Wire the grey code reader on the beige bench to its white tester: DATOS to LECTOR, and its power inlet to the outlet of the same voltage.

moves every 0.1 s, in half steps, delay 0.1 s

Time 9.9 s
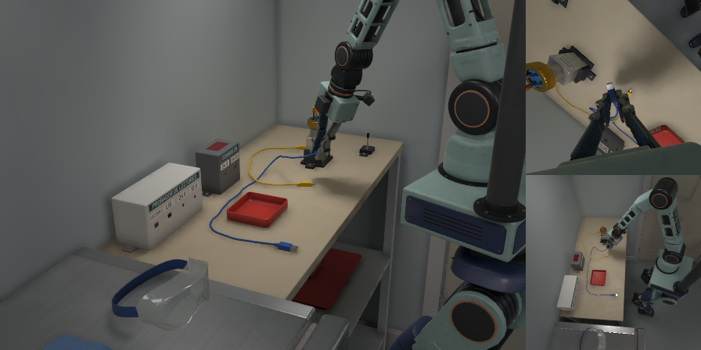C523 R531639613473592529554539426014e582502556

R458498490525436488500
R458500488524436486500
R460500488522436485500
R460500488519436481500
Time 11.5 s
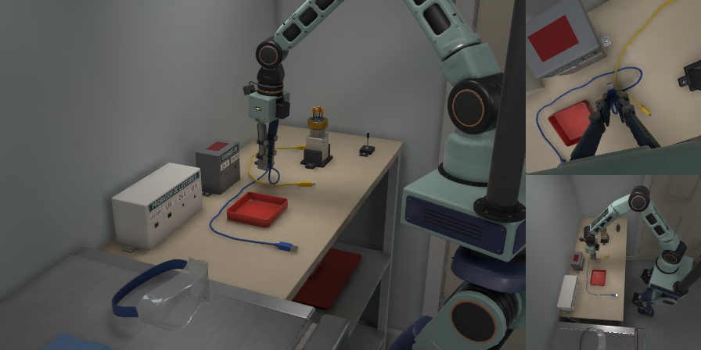C523 R496645605497600502552500586014e563525582

R469514511498490498500
R483508509
R491504505
hold
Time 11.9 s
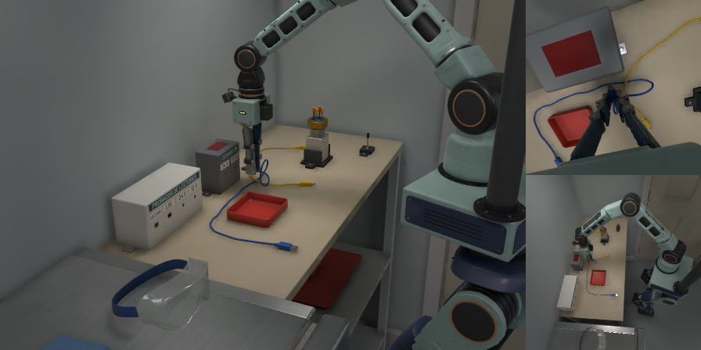C523 R490647607500600499545501589014e560530584

R498500500500500500500
hold
hold
hold
R498498502502498500500
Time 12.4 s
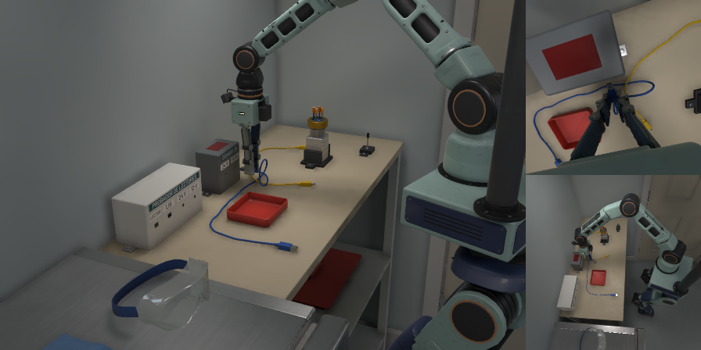C523 R490647607499600499545501589014e559530584

R495498505502498498500
R493498505
R491500505500498500500
R491498505502498500500
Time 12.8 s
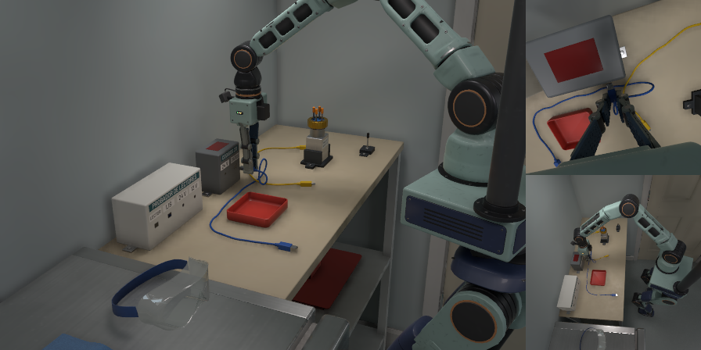C523 R488647608501600500544500590014e558531584

R491498507502498500500
R491498505
R493500505
R490500503
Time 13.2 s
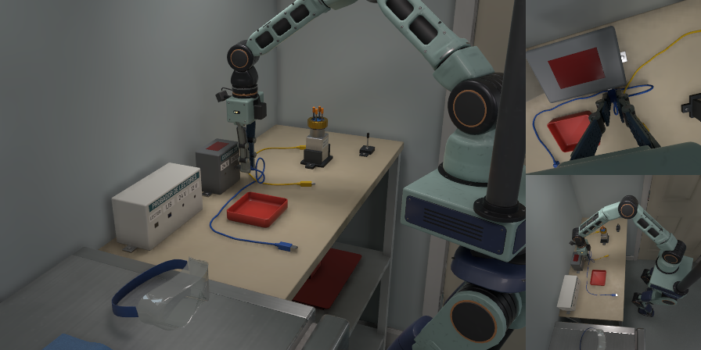C523 R487647610501600501543499590014e557532584

R491500505
R491500505
R489500506
R488500504
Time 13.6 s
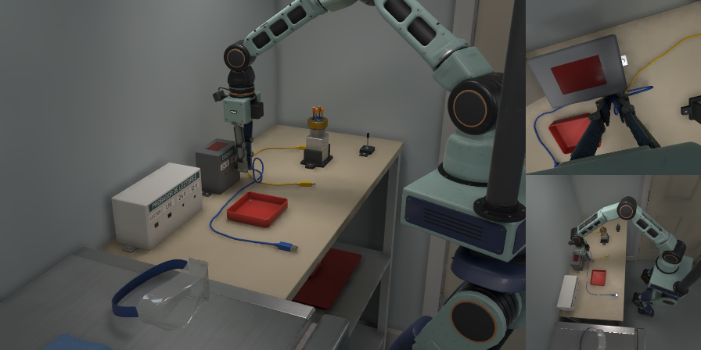C523 R485647611501600501543499590014e556534585

R488500504502500502500
R487500506
R485500506
R481500509501500504500
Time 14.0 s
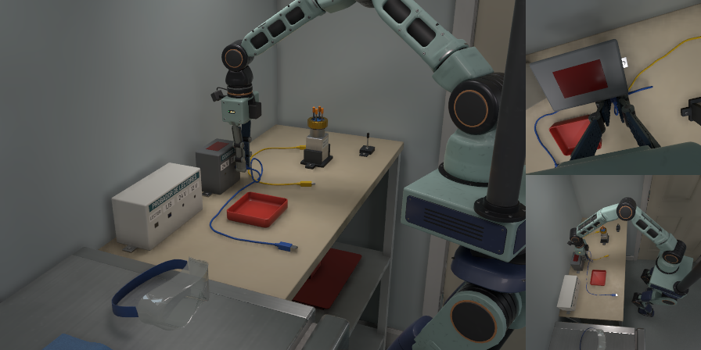C523 R484647611501600501543498590014e554535585

R481500509
R483500507
R483500507503498506500
hold
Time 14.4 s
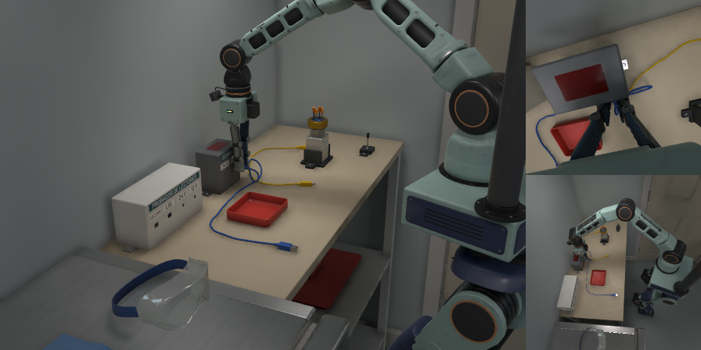C523 R483647611501600501543499590014e554535585

hold
R494500501500500500500
R504500497
R506500497500498498500
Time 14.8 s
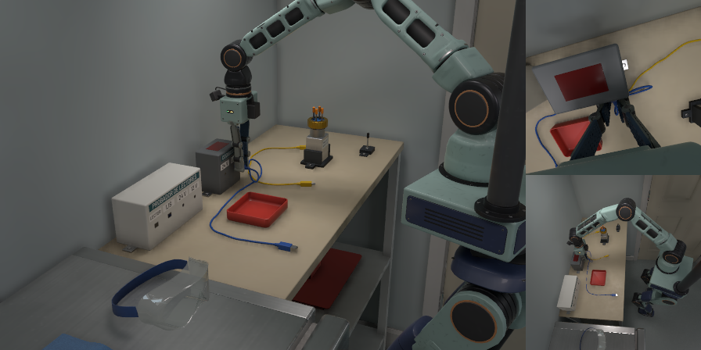C523 R483647611501600501543498590014e555534585

hold
R503500495498500498500
hold
R500500500500500500500
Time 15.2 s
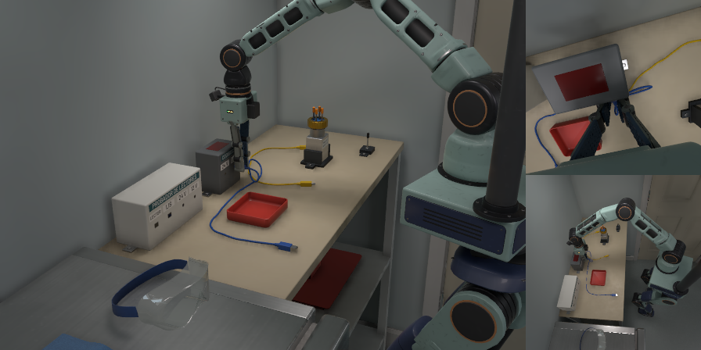C523 R483647611501600501543499590014e554535585

hold
hold
hold
R502500500500500500512
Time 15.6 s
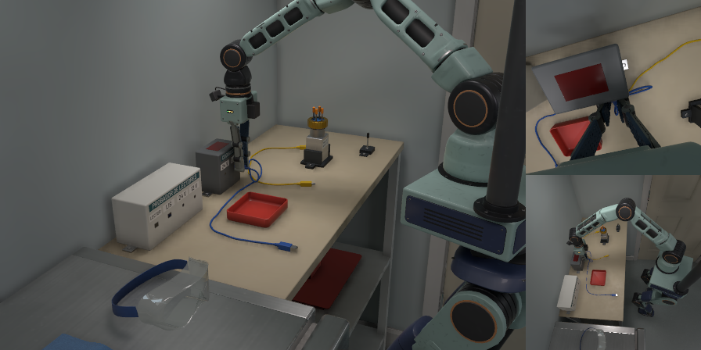C523 R483647611501600501543498590014e554535585

hold
hold
hold
R500498500500500500503
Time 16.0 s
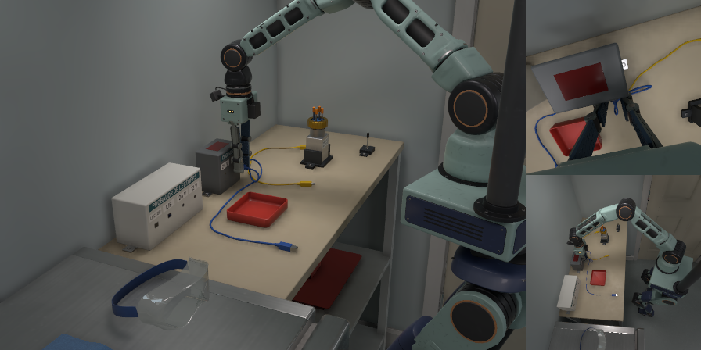C523 R483647611501600501543499590026e555535585

R509484495
R522466487500498500504
R530454473503486506500
R531456461506468515500
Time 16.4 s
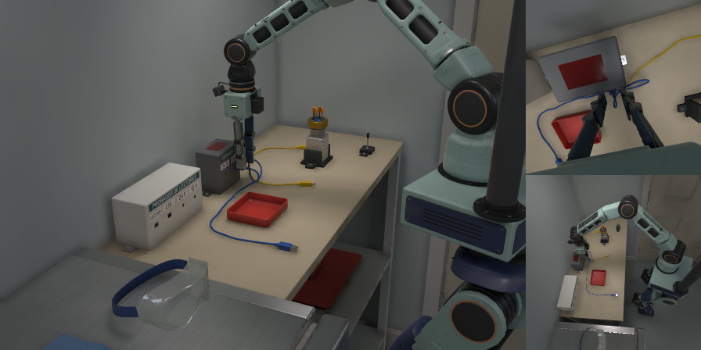C523 R487641608499600502539498592033e560528582

R527470452513454520500
R521482448517448522504
R514492445519444521500
R513498448523442521500
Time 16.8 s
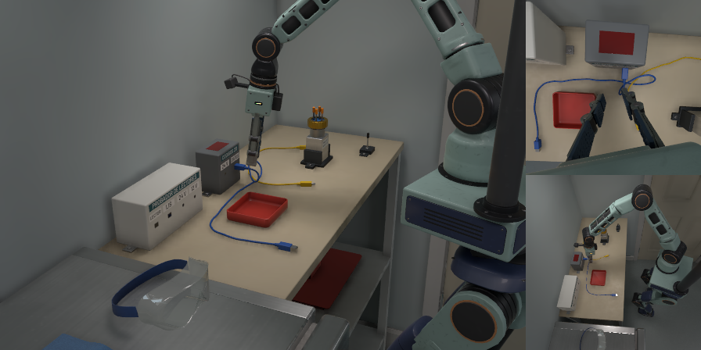C523 R492636597481598511502489599037e572514573

R512500446525440517500
R512500442526438512500
R512500442525440506500
R513500439525440502503
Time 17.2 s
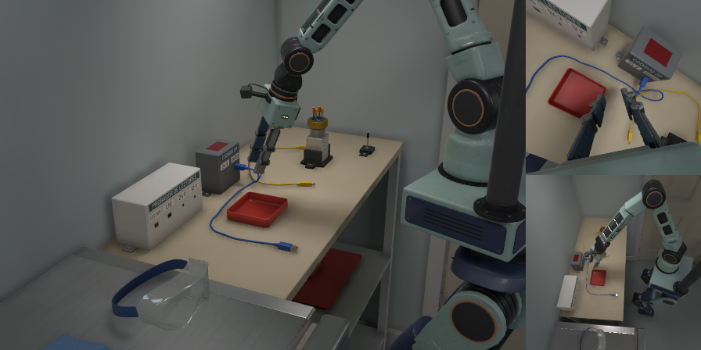C523 R495636585465592517461469587037e576506563

R513500439524438499500
R515502439523436493500
R513502437523436489500
R515502437520438487500
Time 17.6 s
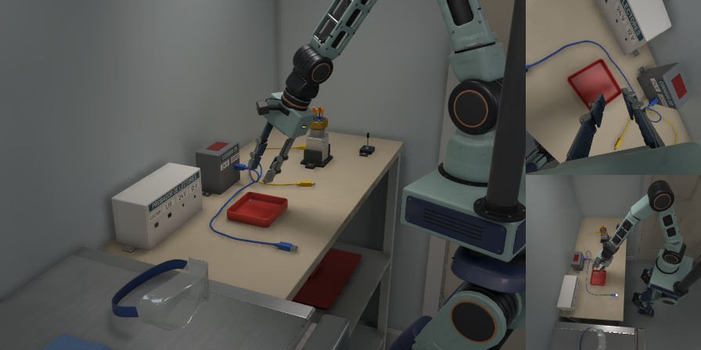C523 R498636571461591515425459552040e578503555

R515502437518438487500
R515502439516438486500
R515502439516436484500
R515502439514436482500e505510536
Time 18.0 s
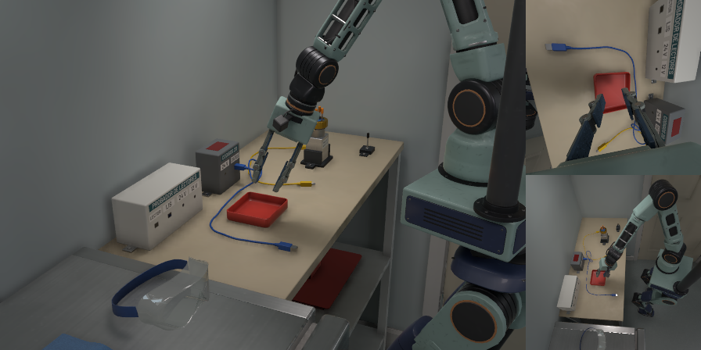C523 R501636558465593510407464505040e580503556

R515502439512438482500e498514541
R513502439511436480500e492518540
R513502439511436480500e483522539
R515502439509436478500
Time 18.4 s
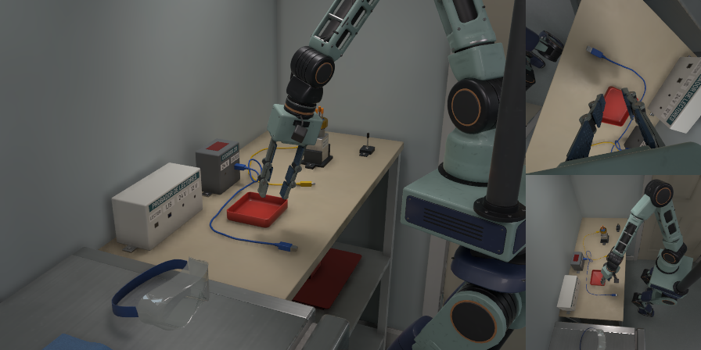C523 R504637545476597505411480459040e578507564

R516502441507436477500
R516504441504436475500
R514510445501440478500
R513518450499446480500
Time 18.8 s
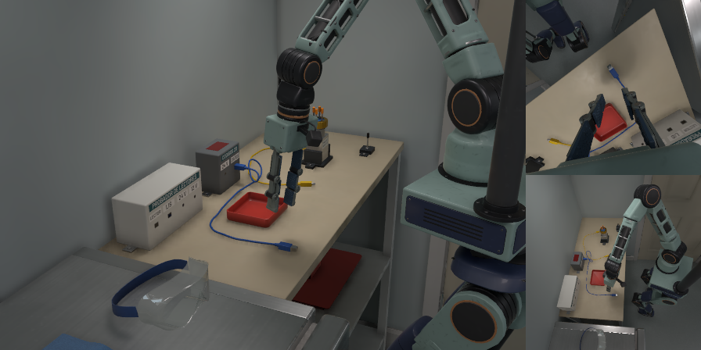C523 R507638532491600501438496422040e570514573

R511526464498460484500
R506532473498472488500
R504528485499484494500
R503520495
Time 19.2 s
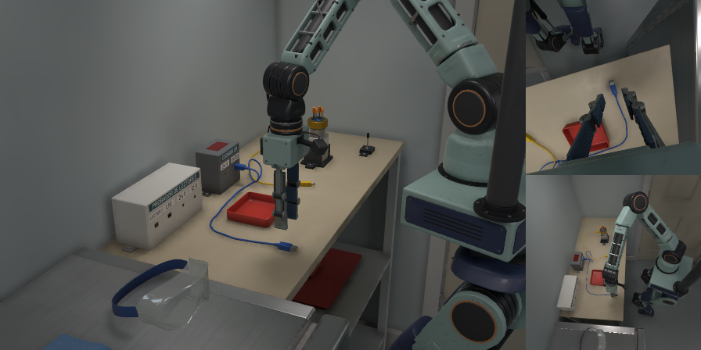C523 R509644526501600500457500410040e560522575

R502512500
R500508500
hold
hold
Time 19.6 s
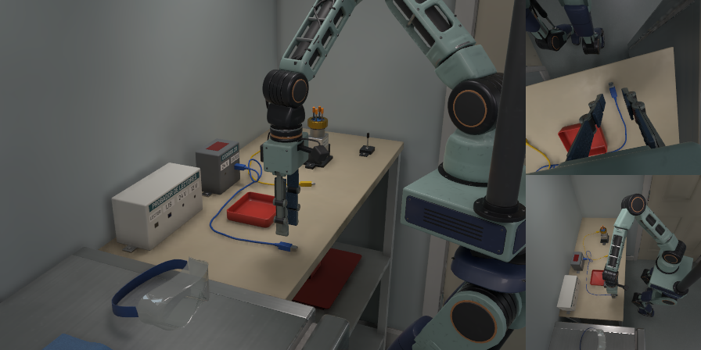C523 R509646526500600500457500410040e559523575

hold
R495516505500500500497
R489534508500500500491
R489546508
R493546505500500502495
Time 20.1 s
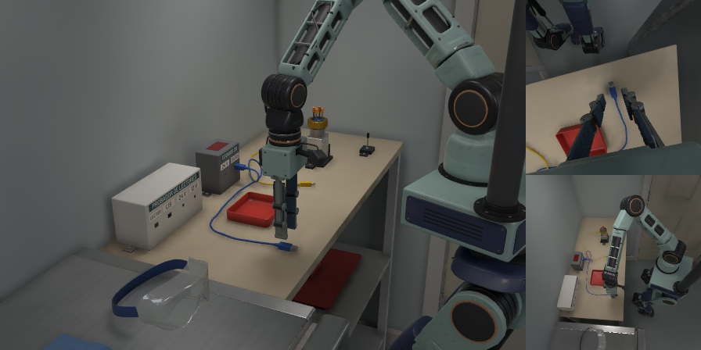C523 R508650527501600499457500410031e555526576

R494538503
R498528500
R500518500
R500508500
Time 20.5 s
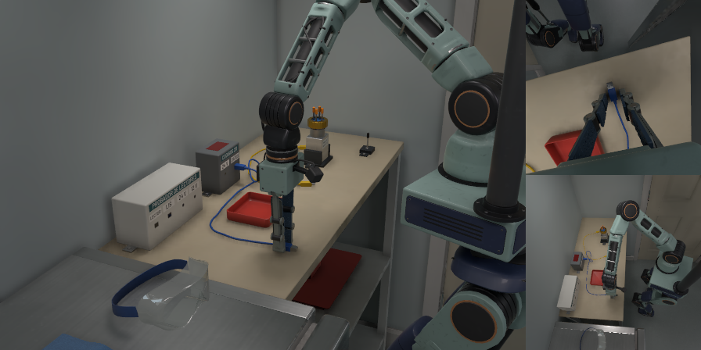C523 R507658528500600500457500410028e551529576

R500506500
R500506500500500500472
hold
hold
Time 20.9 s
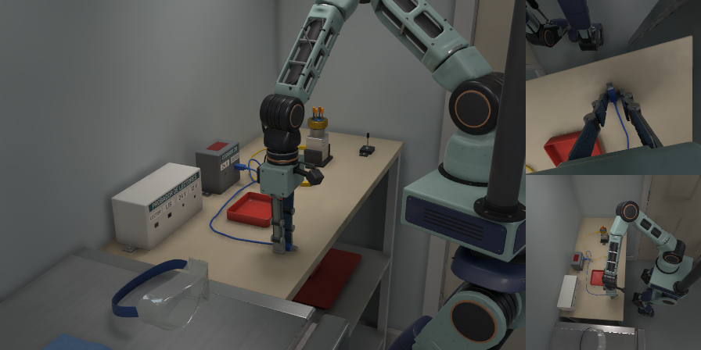C523 R507658528500600500457500410028e551529575

hold
hold
hold
hold
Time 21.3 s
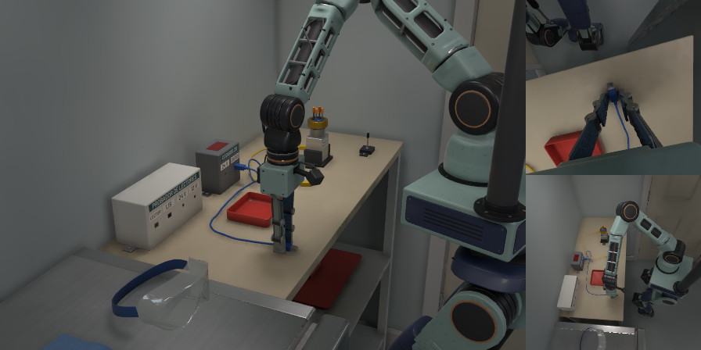C523 R507658528499600500457500410014e551529575

hold
hold
hold
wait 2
R498480498
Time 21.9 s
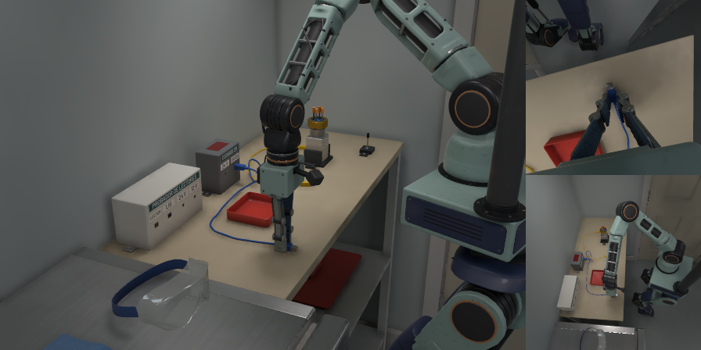C523 R507658528500600500457500410014e551529575

R496456499498504502500
R488442500497522510500
R476444500497542521500e549446477
R469456498494554527500
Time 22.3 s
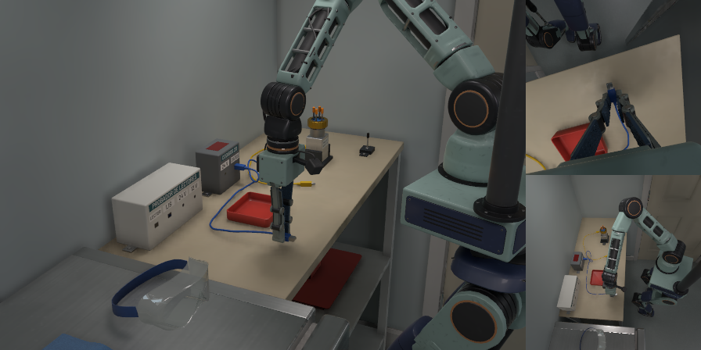C523 R505649528494600499447496415014e559521573

R465470497490560530500
R463476497484562531500
R463480497482562531500
R465484497479560525500
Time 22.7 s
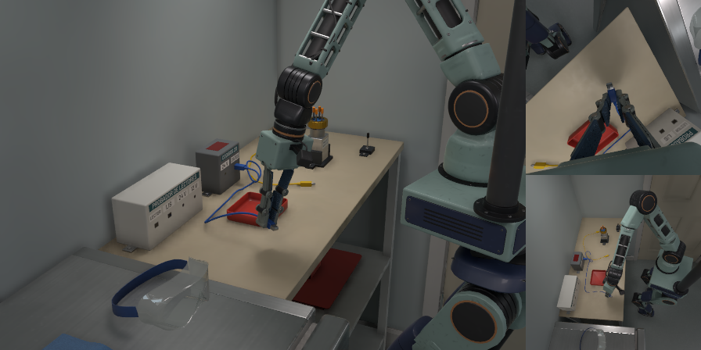C523 R497642527471596498419475447014e567509559

R465488495477560522500
R464490499476558516500
R465490497473558512500e493494467
R465494499469560511500e487504494
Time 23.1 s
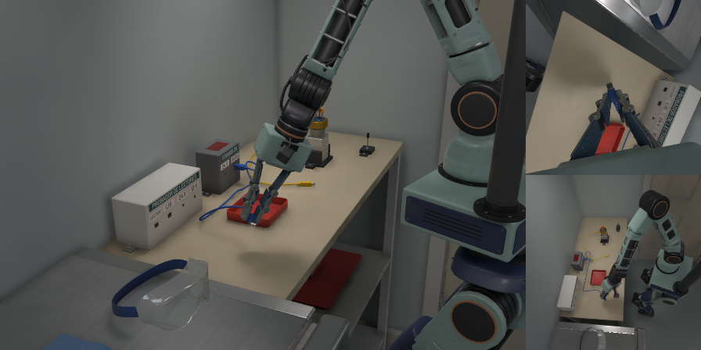C523 R490640526457590498410457491014e567506548

R463496497467562509500e484510512
R461496498466564505500
R459498498466564501500
R461500498465564497500
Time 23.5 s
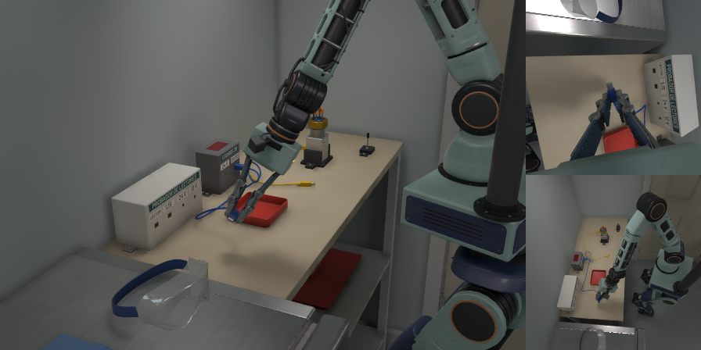C523 R482639526451587498421456542014e563509551

R463502495465562495500
R463502495466562491500
R463504497468562487500e470530529
R463506497471562482500e465538535
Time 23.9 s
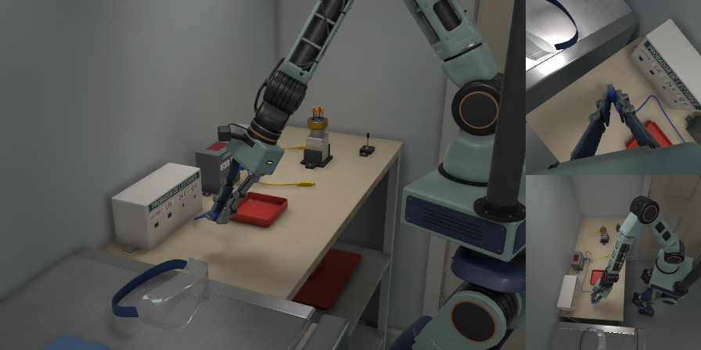C523 R473639525455589498449476583014e557514555

R465508499475562479500e458542530
R467508495478560475500
R469510494482560470500
R467512497485560468500
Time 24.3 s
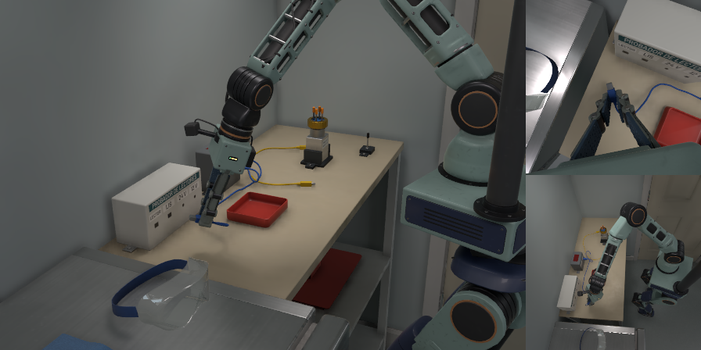C523 R466641524470596499491499600014e546524560

R464514501489558467500
R456518504493554469500
R449522509498546474500
R452522515499534482500
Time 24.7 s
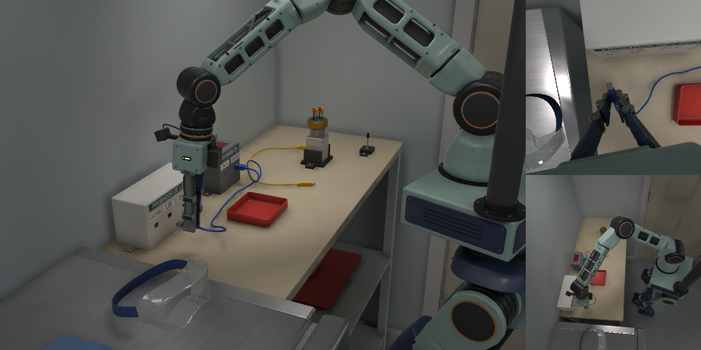C523 R457644525494600499534503594014e532539556

R462516516501516492500
R475510512
R487504506
R494502503500500502500
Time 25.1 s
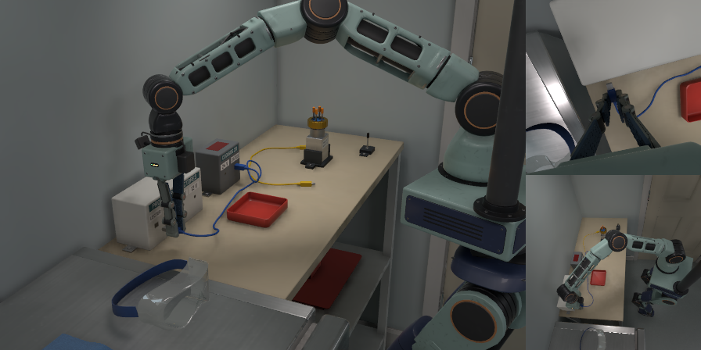C523 R450647527501600499544500590014e527547554

hold
hold
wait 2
R498500500
R496498503
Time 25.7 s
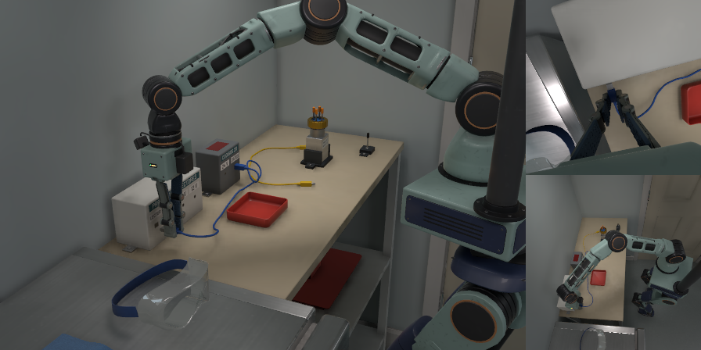C523 R449648528500600499544501590014e527547554

R495498505500502498500
R495496507
R495496507502500500500
R495496507
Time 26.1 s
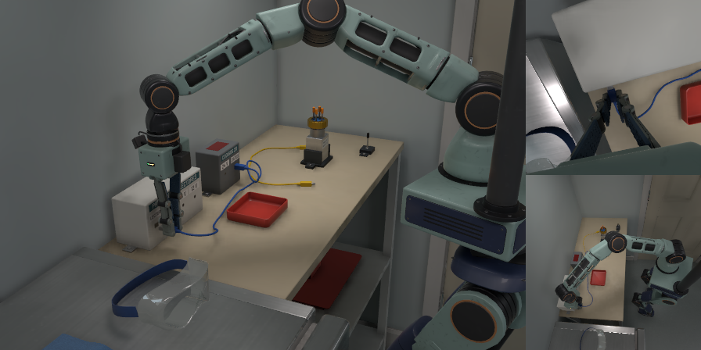C523 R448647529501600499545500589014e527548553

R493496505
R491498505
R490500503
R492502503
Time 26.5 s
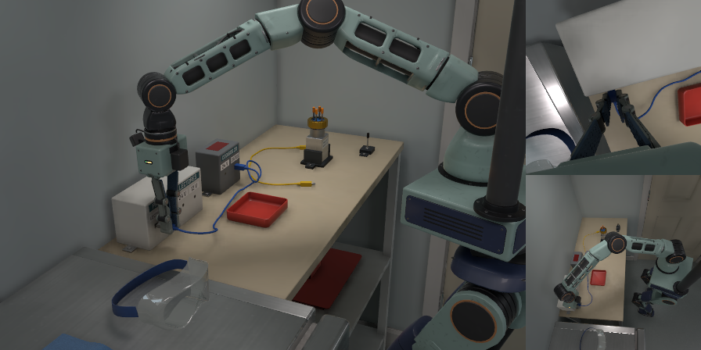C523 R447646530501600500545500589014e526549553

R492500503
R491500505
R489500506
R487500508
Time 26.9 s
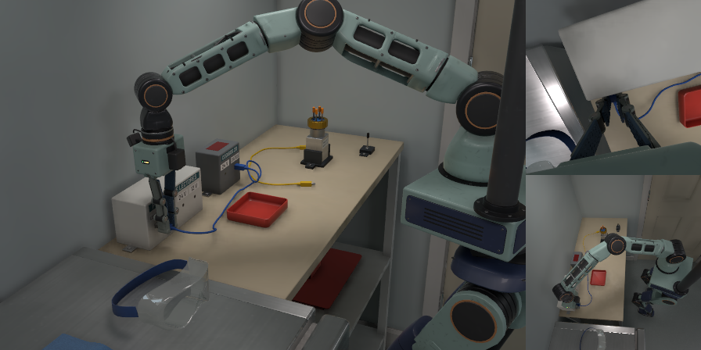C523 R446647530502600500545500589014e525551552

R485500508503500504500
R485502508
R481502511
R479502511501500506500
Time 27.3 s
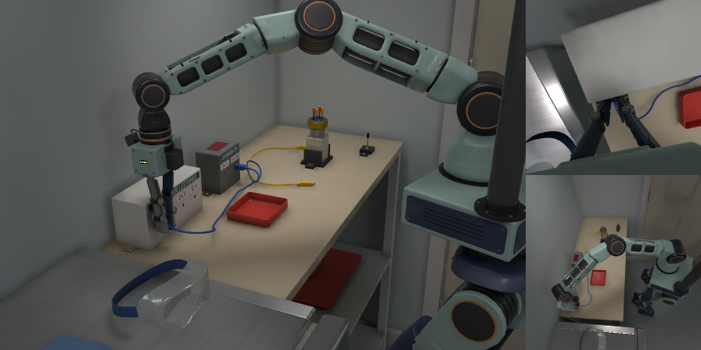C523 R445647531502600500545499590014e524552552

R478502513
R474502514
R476502514
R478502513503502506500
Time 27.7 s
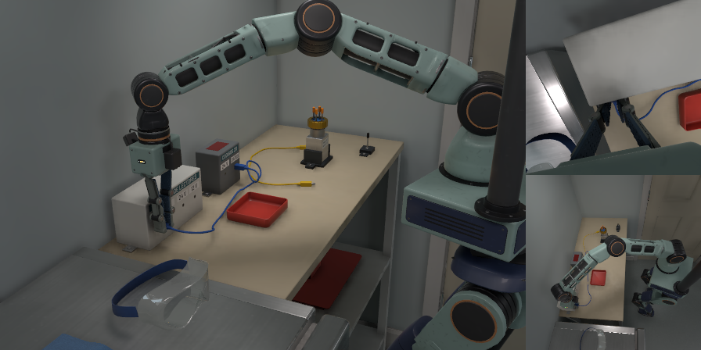C523 R444647531501600500544499590014e524553551

hold
hold
R485502510
R491500507501502504500
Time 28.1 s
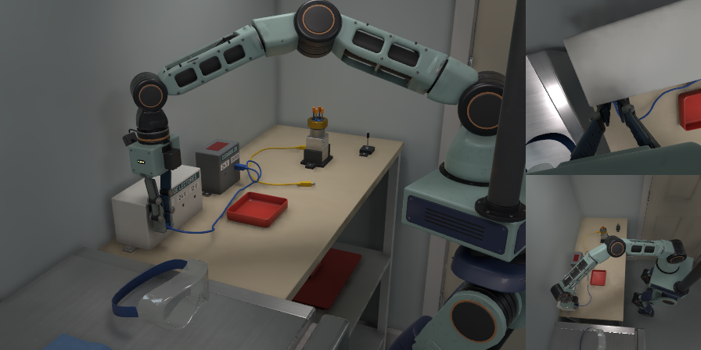C523 R444647531501600500544499590014e524552551

R497500505500502500500e501504510
R502500502500500498500e501504508
R504500501
hold
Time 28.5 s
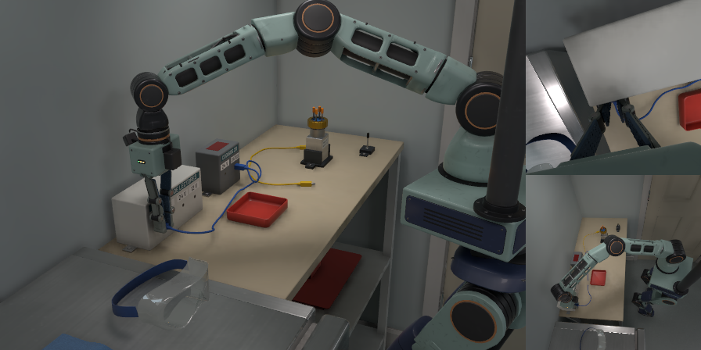C523 R444647531501600500544499590014e524552553

hold
R500500500500500500500
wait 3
R502500500500500500512
hold
hold
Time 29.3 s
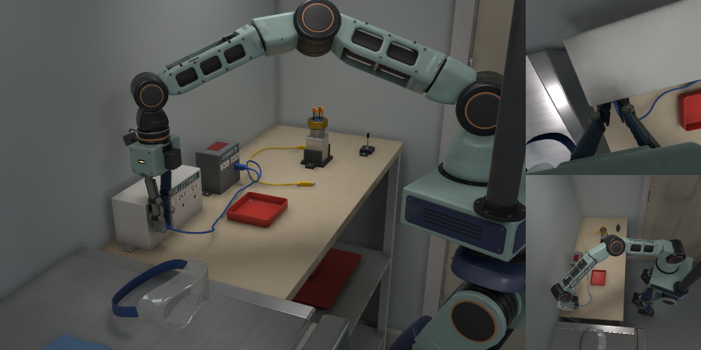C523 R444647531501600500544499590019e524552553

hold
R504492497500500500503
R515476494500502498500
R526456498500506502503
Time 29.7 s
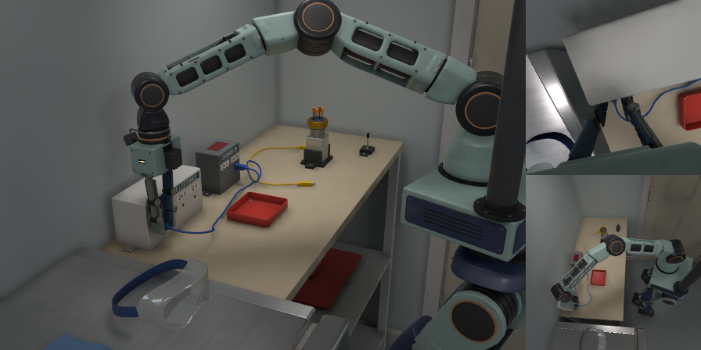C523 R445645531501600500544499590029e525550553

R531438522501516510500
R535428547505526518500
R535428572506536525500
R530434584504542530504
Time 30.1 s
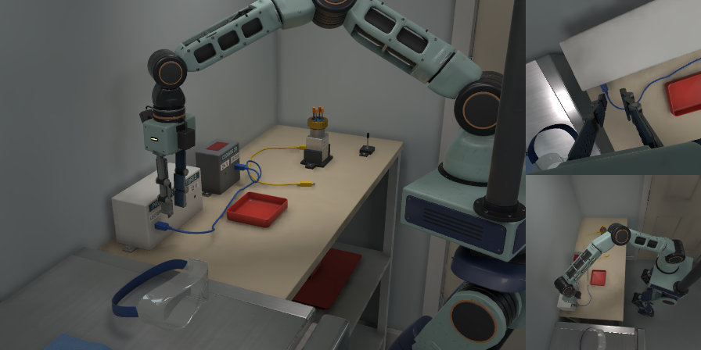C523 R452632537492600503557502582032e539530558

R528436597501546532500e598414520
R529440601499548533500e597424512
R532444607497550533500
R536454606494550531503
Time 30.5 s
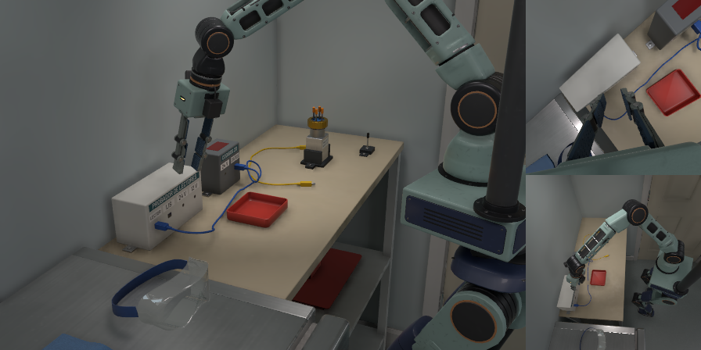C523 R458619558469595510579520558036e561513560

R538466610492550527500
R542476611489550524500
R545486613487552520500
R548494610486552518500
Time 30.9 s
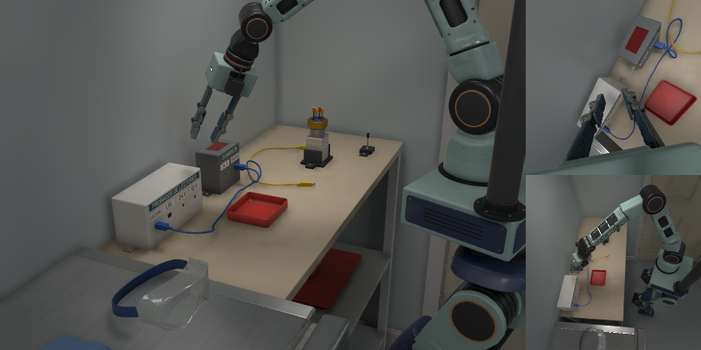C523 R467612582456588518589540523039e574506558

R553504612486552514500
R554514609486552512500e516500514
R556520609487554510500e509504519
R558526605485552508500e503508522
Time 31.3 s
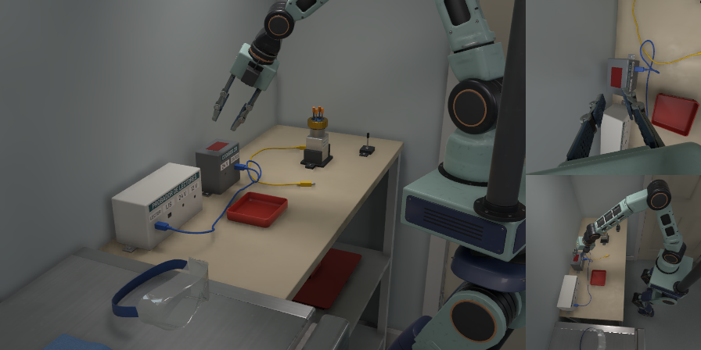C523 R479613606455585526585550483039e578505561

R557528603483550507500e500512528
R562530604482550505500e499516536
R563530602480552501500e500520544
R565532600476552500500
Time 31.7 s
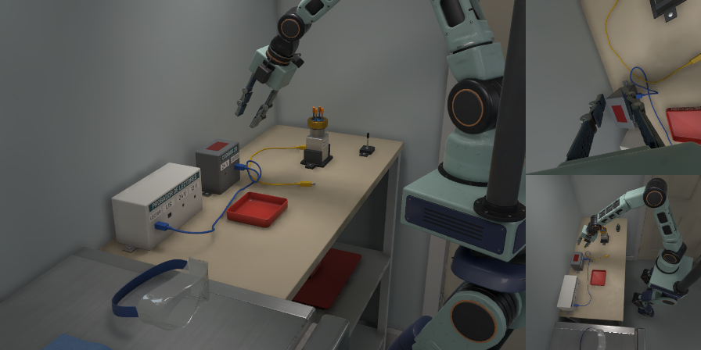C523 R492619628462587531569549446039e579509569

R564532596475552498500
R568534593473552492500
R572536593470552486500
R572540591469552484500
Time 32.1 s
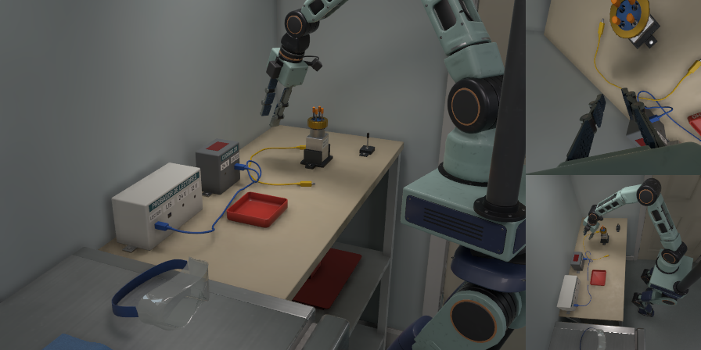C523 R507627649477594524542532415039e577518582

R571542585471550480500
R570544579473548478500e472592575
R565548573476544477500
R553548559483536480500
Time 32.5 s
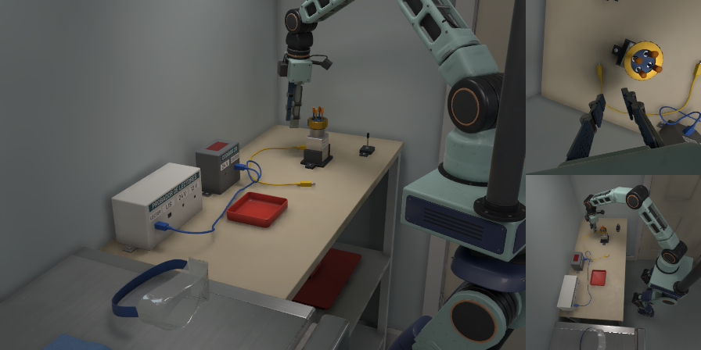C523 R523636667498600507510507401039e571537598

R534542538490524485500
R519534521497514492500
R510524511
R503514504502502498500
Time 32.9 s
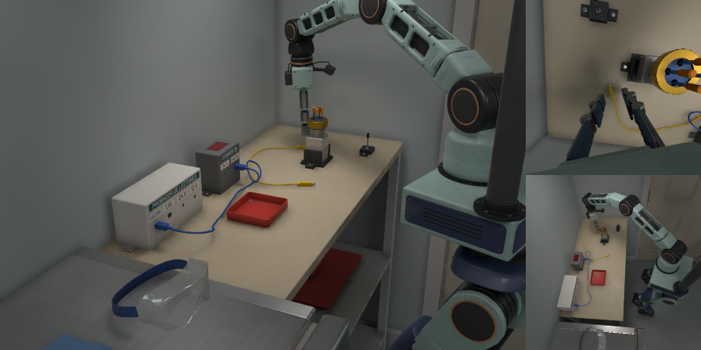C523 R530645675507600499493499400039e568550604

R500508502
hold
R500502500
hold
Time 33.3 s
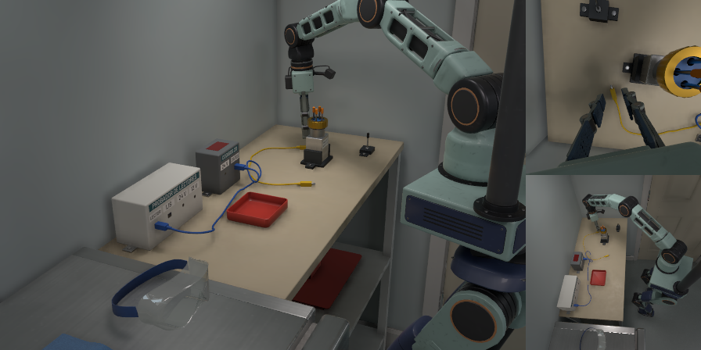C523 R530646675508600499493500400039e568550604

hold
hold
R492520503500498502493
R484540504500498502486
